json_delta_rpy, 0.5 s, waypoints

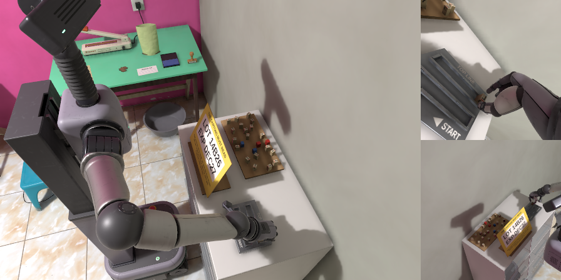R 479 -393 53, 1 1 -100, 100 1 1, 13, tips 13 21 105, 13 58 106, 6 37 61, -9 34 55. Base. Camera 264 -672 899, 14 63 -76, 97 -23 -2

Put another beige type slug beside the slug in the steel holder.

{"arm": {"position": {"x": 12.5, "y": 89.8, "z": 76.7}, "rotation": {"roll": -0.3, "pitch": 2.2, "yaw": -7.6}, "grip": 0.16, "thumb": {"thumb_x": -0.2, "thumb_y": 0.1, "thumb_z": 0.0}, "index": {"index_x": -0.1, "index_y": -0.1, "index_z": 0.2}, "middle": {"middle_x": 0.0, "middle_y": 0.1, "middle_z": 1.9}, "ring": {"ring_x": 0.0, "ring_y": -0.1, "ring_z": -0.7}}, "base": {"forward": -0.2, "left": 0.0, "turn_left": 0.0}}
